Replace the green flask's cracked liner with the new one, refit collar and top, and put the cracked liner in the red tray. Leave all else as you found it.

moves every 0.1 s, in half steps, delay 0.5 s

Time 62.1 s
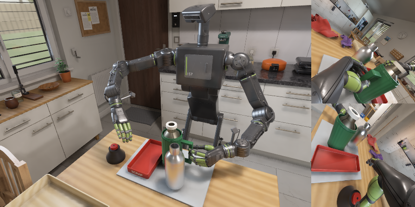C526 R460632437490599490554497416096t515469612i521624612m504624613r487625610l471621589e442576536 L538642410414513550550499587016t518472625i527442625m504440625r488440621l473443609e643630462

R594454495487476513500e510478459
R596460497485476513500
R596466497485476515500
R598468497485476515500
R596470497485476513500
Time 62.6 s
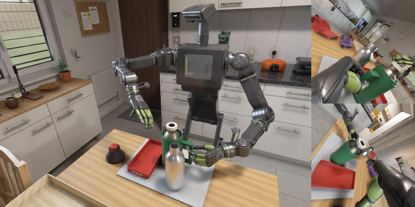C526 R483616435481595474570495429096t515469612i521624612m504624613r487625610l471621589e442571531 L538642410414513549550500587016t514471625i516441625m504440625r488440621l473443609e642630463

R586476496485478513500
R566488492489482511500
R533508487494490505500e515500472
R507516487
R497510494 Lt504466486i502521491r500503499
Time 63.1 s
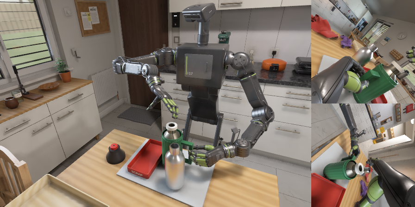C526 R509606433476587457585498448096t515469612i521624612m504624613r487625610l471621589e447568517 L538642410414513549550500587016t514471624i518440625m504439625r488440621l473443609e642630463

R498502500
hold
hold
hold
hold
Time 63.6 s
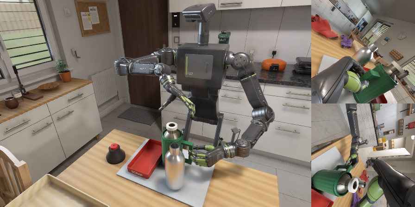C526 R521606430476582449590500457096t515469612i521624612m504624613r487625610l471621588e451568510 L538642410414513549550500587016t514471624i518440625m504439625r488440621l473443609e642630463

R498498504
hold
hold
Li499522490
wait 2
Rt500502501i499498502m500495502r500499500
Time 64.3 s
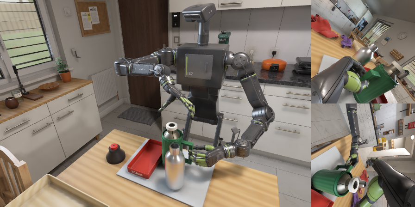C526 R520606430476582449590500457096t515469612i521624612m504624613r487625610l471621589e451568510 L538642410414513549550500587016t515471625i522440625m504439625r488439621l473443609e642630463

Rt501506505i498493506m500468504r500480506l500495505
Rt500513508i495487509m501434488r500440500l503464518
Rt501516509i495484509m502431470r501424475l507429504
Rt502513507m502453460r502438451l508426472
Rt503507504m501482475r502471458l505453457
Rt501503501m501495490r501493481l502486468
Rt498501500m500498494
Rr501500498
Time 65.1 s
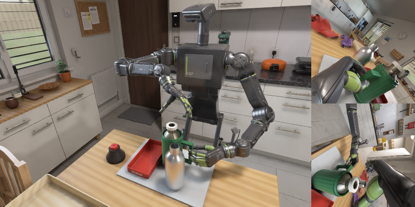C526 R520606430476582449590500457092t515480619i516612621m504563605r488569610l474585606e451568510 L538642410414513550550499587016t516471625i523441625m504439625r488439621l473443609e642630463

Rm500499496l501500498
hold
Rr500500498l501500498
Rl500500498
hold
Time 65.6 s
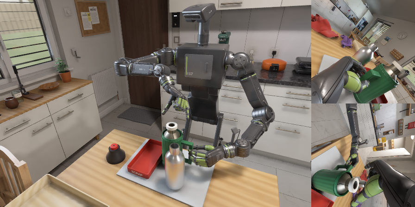C526 R520606430476582449590500457072t516487623i515606623m506544576r490540570l478538563e451568510 L538642410414513550550499587016t516471625i523441625m504439625r488439621l473443609e642630463

hold
Rl500501499
R498500502t500508502i500492502
R491512495t500514502i500488502
R485526487t500515501i500485501
R485530485i500487500 Li497523489r501502500
R487526485t500505500i500495500
R491524487t500515499i500484500
R493522489t500505498i500495500
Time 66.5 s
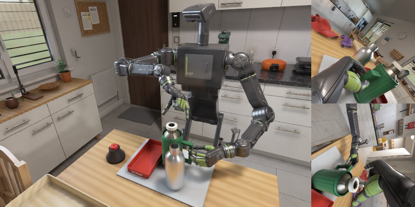C526 R519607429476583449590500457063t515493624i515599625m506543574r490540566l479539560e450569510 L538642410414513550550499587016t516471625i523441625m504439625r488439621l473443609e642630463

R497514494t500501499i500499500
Ri500506500
hold
Rt500504500i500495500
Rt500506500i500495500
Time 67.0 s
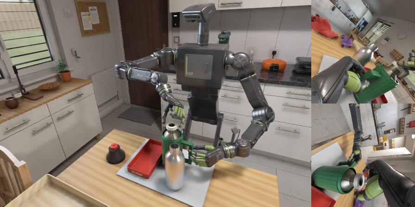C526 R516615425476582449590500457034t515512625i515580625m506543574r490540566l479539560e451573510 L538642410414513549550500587016t516471625i521440625m504439625r488439622l473443609e642630463

Ri500495500
Rt500504500i500495500
Rt500503500i500495500
Rt500503500i500495500
Ri500497500
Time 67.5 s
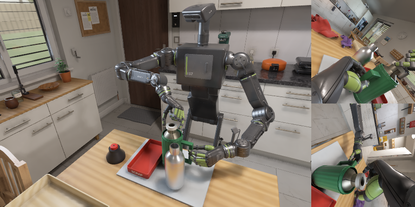C526 R516616424476582449590500457036t515511624i515581625m506543574r490540566l479539560e451574510 L538642410414513549550500587016t516471625i521440625m504439625r488439622l473443609e642630463

Rt500511499i501489499m500500498r500500498l500500498
Rt501519497i502481496m500500497r500500497
Rt501521496i502479495m500500497l501500497
Rt501523496i502477495m500500497r500500497
Rt501523495m500500497r500500497l501501497
Ri503478495m500500497r500500497
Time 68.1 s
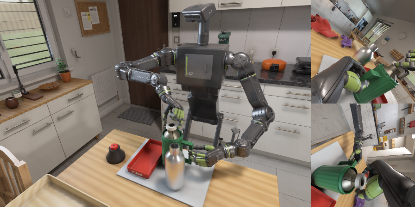C526 R516616424476582449590500457031t515514624i515577626m506543574r490540566l479539560e451574510 L538642410414513549550500587016t516471625i521440625m504439625r488439622l473443609e642630463

Rm500500497r500500497l500500498
Rm500500497r500500497l500500498
R500494502
R500476502m500500497r500501498l500501498
R496456504
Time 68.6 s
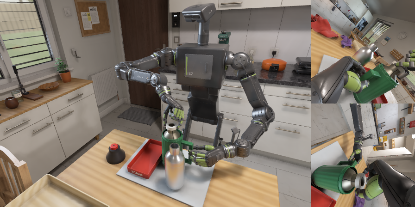C526 R516616424476582449590500457028t515516624i514576625m506543569r490540562l479540556e451574510 L538642410414513549550500587016t516471625i521440625m504439625r488439622l473443609e642630463

R479458516500502500500
R457474530500504500500t501522496m500501498r499501499l500501499
R436498544500508500500
R423518554500510500500
R419530556500510500500r500501499e470504587
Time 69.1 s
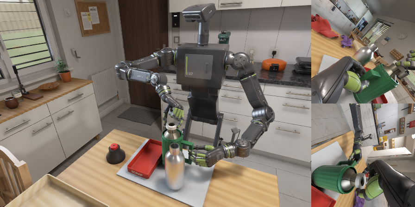C526 R516613424476582449590500457028t515516624i515576625m506543565r491540558l479540553e451571510 L538642410414513550550500587016t516471625i521440625m504439625r488439622l473443609e642630463

R421534556500510500500
R425542553500510500500
R426550549502510500500
R430558547502508500500m500501500r500501499l500500499
R436564544500508500500
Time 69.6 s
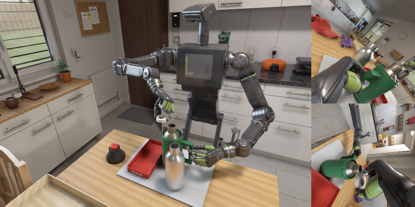C526 R500611434473582450588500452029t515516624i515576625m506544563r490541557l478542552e443571529 L538642410414513549550500587016t516471625i521440625m504439625r488439622l473443609e642630463

R440570542500508502500
R443572540500508502500
R443574538500508500500
R443576540500506500500
R447576537500506500500
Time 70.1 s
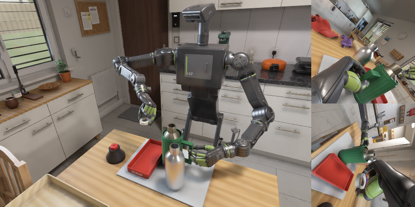C526 R480625448469583453583500444029t515516624i515576625m506545563r490542556l478542551e440574551 L538642410414513549550500587016t516471625i521440625m504439625r488439622l473443609e642630463

R451578535500506500500
R462580526500506500500
R474578519
R489566509
R498548504
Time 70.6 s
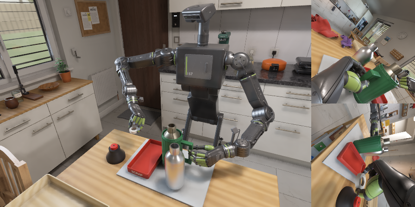C526 R463646459465583456579500438029t515516624i515576625m506545563r490543556l478542551e441577561 L538642410414513550550500587016t516471625i521440625m504439625r488439622l473443609e642630463

R502526502
hold
hold
hold
hold
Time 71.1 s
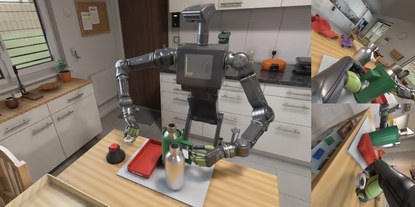C526 R455667464464583457577500436029t515516624i515576625m506545563r490543556l478542551e442582559 L538642410414513550550500587016t516471625i521440625m504439625r488439622l473443609e642630463

hold
hold
R504496498
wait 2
R502498502
hold
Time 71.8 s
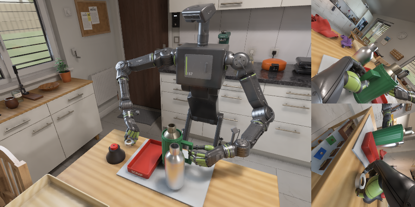C526 R455669464464583457577500436029t515516624i515576625m506545563r490543556l478542551e442583558 L538642410414513550550500587016t516471625i521440625m504439625r488439622l473443609e642630463

R502500502
R502504502
R502506502
R502508502
R502508500
R502508500
R502508502
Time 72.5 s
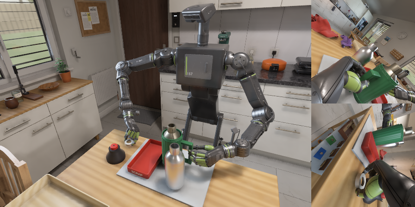C526 R455670464464583457577500436029t515516624i515576625m506545563r490543556l478542551e442583558 L538642410414513550550500587016t516471625i521440625m504439625r488439622l473443609e642630463

R502508502
R502496502
hold
hold
hold
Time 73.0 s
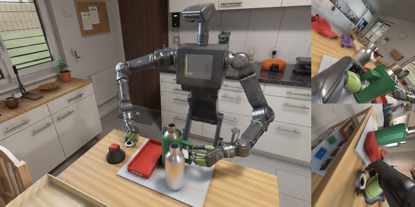C526 R455672464464583457577500436029t514516624i515576625m506545563r490543556l478542551e442585557 L538642410414513550550500587016t516471625i521440625m504439625r488439622l473443609e642630463

hold
hold
Rt501512498i501489498
R502496504t500499500i500499500
Rt500498500i500502500
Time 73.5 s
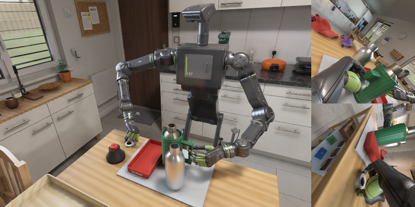C526 R455672464464583457577500436029t514516624i515576625m506545563r490543556l478542551e442584557 L538642410414513550550500587016t516471625i521440625m504439625r488439622l473443609e642630462

R504496502t500496500i500504500
Rt500491500i500511500m500499503r500499502l500499501
R502496502t500487500i500514500m500499506r500498506l501498505
Rt500491500i500510500r500498506l500499504
Ri500504500m500500506r500497504l501498504
R504494502t501500500m500500505r500500505l500499504
R513474511m500499505l501499504
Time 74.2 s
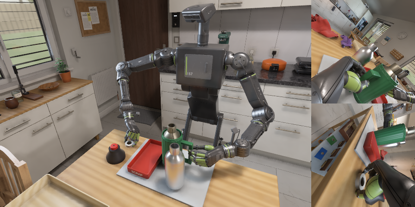C526 R456672464464583457577500436037t514511624i515581626m506545563r490542556l478541551e442585558 L538642410414513550550500587016t516471625i521440625m504439625r488439622l473443609e642630463

R524452520t500505500i500496500r500501504l500500504 Lt504466486m500504498r499503499
R539436512500498502500
R556426497500496500500t500504500
R566426480500494500500t500506500i500496500r500500499l501500500
R571428465500492500500t500501500i500501500r499500500
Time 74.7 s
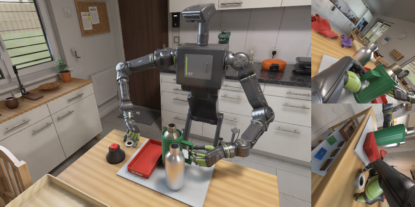C526 R457669465464583457577500436050t515503624i515591626m506544572r490540564l478539558e443584560 L538642410414513550550500587016t516471625i521440625m504439625r488439622l473443609e642630463

R574430459500490500500t500506500i500494500m500500499r500500499l500500499
R574430459498490500500t500498500i500501500m500500501r500500501l500501500
R575428461498492500500l500501500
R573428461500492500500m500500501l500500501
R573428461500492500500
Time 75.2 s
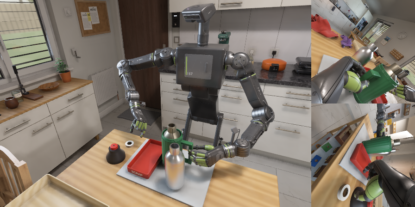C526 R471651462466583455580500439040t515509624i515585626m506543574r490540566l479539560e443583563 L538642410414513550550500587016t516471625i521440625m504439625r487439622l473443609e642630463

R573430461500492500500
R573430461500490500500r500500499
R572428459500490500500
R573430461500492500500
R573430461498492500500e524476409
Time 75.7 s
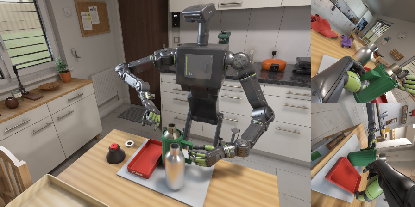C526 R491631451469582452584500446042t515508624i515586626m506543575r490540567l478539560e442586547 L538642410414513550550500587016t516471625i521440625m504439625r487439622l473443609e642630463

R569434461498492500500
R561446464500492500500
R535476469
R510506477
R499512490
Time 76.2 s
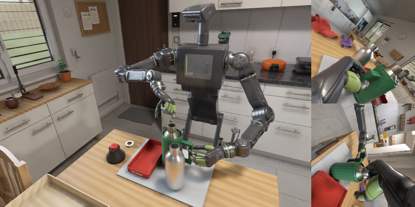C526 R511613439473582450589500454042t515507624i515586626m506543575r490540566l478539560e447583522 L538642410414513550550500587016t516471625i521440625m504439625r487439622l473443609e642630463

Lt503466486m500504499
hold
R500498502
R500500500
R495514492
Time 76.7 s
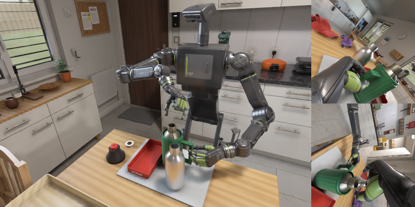C526 R520608431475582449590501457042t515507624i515586626m506543575r490540566l478539560e452581511 L538642410414513550550500587016t516471625i521440625m504439625r487439622l473443609e642630463

R493530485500498500500t500505500i500496500
R490534483
R490532483i500496500
R493528485498500500500l501500499
R495522488t501511499i501489499m500500498r500500499l501500498
R497512494t500504500i500495500m500500499r499500500l500500499
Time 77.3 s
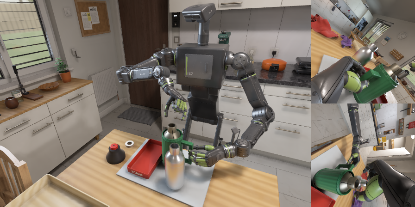C526 R519610430475582449590500457042t515507624i515586626m506543575r490540566l478539560e452582511 L538642410414513550550500587016t516471625i521440625m504439626r487439622l473443609e642630463

Rt501514498i501486498m500500497r500500498l500500498
R500498502t500495500i500505500m500500501r500500501l500500501
Rt500497500i500496500
Rt500503500i500495500r500500501l500500501
Rt501517498i502482497m500500498r500500498l500501498
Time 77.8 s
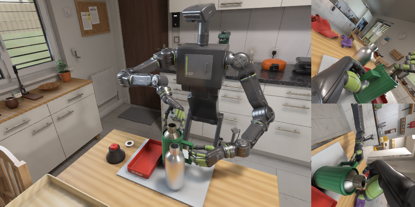C526 R517618425476582448590500457029t515516624i515577625m506543574r490540565l479539559e453586511 L538642410414513550550500587016t515471625i521440625m504439626r487439622l473443609e642630463

Rt502528494i503475493m500500497r500500497l501500497
Rt502528492i503474491m500500497r500500497l501501497
Rt502528492i503473491m500500497r500500497l501501498
Rm500500497r500500497l500500498
Rm500500497r500500497l500500498
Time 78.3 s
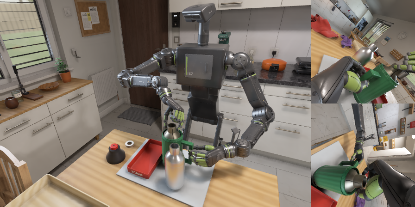C526 R517619425476582448590500457024t515518624i515571625m506543574r490540566l479539559e453586511 L538642410414513550550500587016t515471625i521440625m504439626r487439622l473443609e642630463

Rm500500497r500500497l500500498 Lt502466486
hold
Rm500500497r500501497l500501498
R498498504
hold
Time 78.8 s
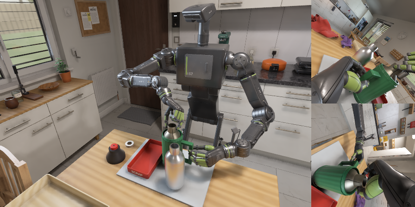C526 R517619425475582448590500457020t515521624i515570625m506543569r490540561l479540555e453586511 L538642410414513550550500587016t515471625i521440625m504439626r487439622l473443609e642630463

R498498504i505472491m500501498r500501499l500501498
hold
hold
Rt501527492m500501499r499501499
R500484504
R500460504
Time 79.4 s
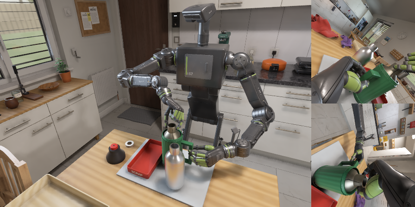C526 R517618425476582448590500457020t515521624i515570625m506543565r490541557l478541552e453586511 L538642410414513549550500587016t515471625i521440625m504439626r487439622l473443609e642630463

R500432502
R500414502
R502410504500500502500
R502410504
R500410502
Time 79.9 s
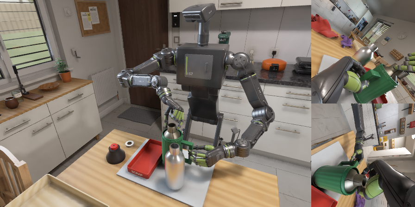C526 R516617425476582448590500457021t516521624i518570625m506545563r490542556l478542551e453584511 L538642410414513550550500587016t515471625i521440625m504439626r487439622l473443609e642630463

R500410502e501446488
R500410504t502528492r500501500
R500410504
R490414503
R472430499500502500500
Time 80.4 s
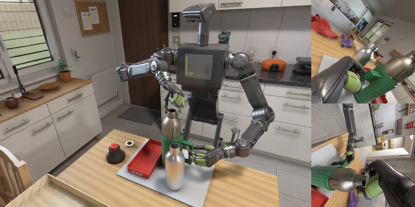C526 R517594425475582448590500457021t516521624i518570625m506545563r490542556l478542551e453572507 L538642410414513550550500587016t515471625i521440625m504439626r487439622l473443609e642630463

R447456495500506500500
R419492494500508500500
R407522493500508500500
R407540493498508500500
R417552494498508502500e476530540
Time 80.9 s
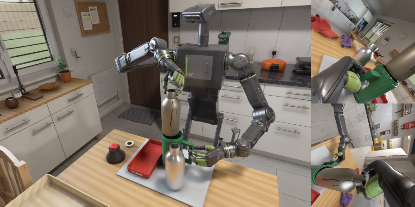C526 R515571425475582448590500457021t516521624i518570626m506545563r490543556l478542551e454560505 L538642410414513549550500587016t515471625i521440625m504439626r487439622l473443609e643631462

R429564493500508502500t503528492e481532538
R445572495e487538531
R466578497500502500500e492544525
R484580500e496544520 Lt502467486m500505498
R498580502e498536516
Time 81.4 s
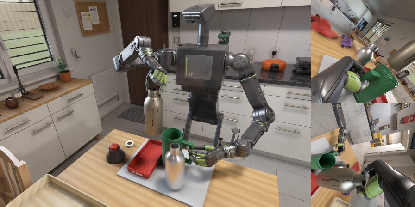C526 R492575422472582450587500451021t516521624i518570626m506545563r490543556l478542551e448565515 L538642410414513549550500587016t515471625i521440625m504439626r487439622l473443609e643630462

R502572504
R502556504
R502532502
R502514502
R502500502
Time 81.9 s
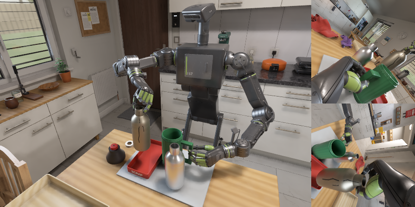C526 R481596421470582451586500448021t517521624i518570626m506545563r490543556l478542551e446576522 L538642410414513550550499587016t515471625i521440625m504439626r487439622l473443609e642630463

hold
hold
Rt503528492i501473490
hold
R504496502
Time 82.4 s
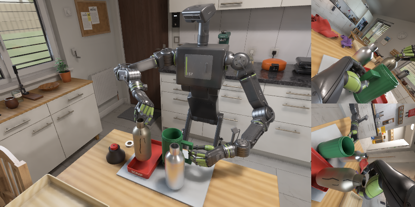C526 R481608421470582451586500448021t517521624i518570626m506545563r490543556l478542551e446580523 L538642410414513550550500587016t515471625i521440625m504439626r487439622l473443609e642630463

hold
R502496502
hold
hold
R492508505t500528492
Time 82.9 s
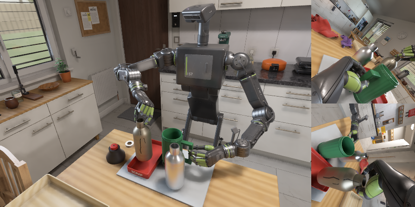C526 R481608421470582451586500448021t518521624i515570625m506545563r490543556l478542551e446580523 L538642410414513549550500587016t515471625i521440625m504439626r487439622l473443609e642630463

R487522507
R488528505t499528492
R494526503
R498526502
R502526502
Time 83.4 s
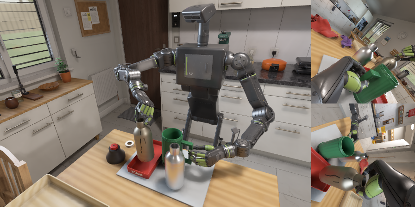C526 R481608421470582451586500448021t519521624i514570625m506545563r490543556l478542551e446580523 L538642410414513550550500587016t515471625i521440625m504439626r487439622l473443609e642630463

R502524504t499528492
R502522504
R502512502
R502502502
R500502504500502500500
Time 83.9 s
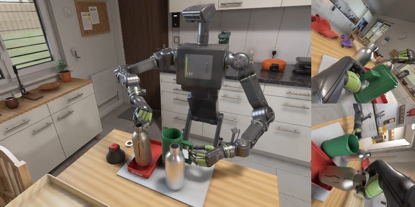C526 R479616421470582451586500448021t518521624i514570625m506545563r490543556l478542551e446584525 L538642410414513550550500587016t515471625i521440625m504439626r487439622l473443609e642630463

hold
R500500502500500500500t500527492
hold
R498502502t500521495i504479494 Lt500474491i499518492m500504498r501502500
Rt500507499i501493499 L502498502t500491498i500506498m500501500r500501500
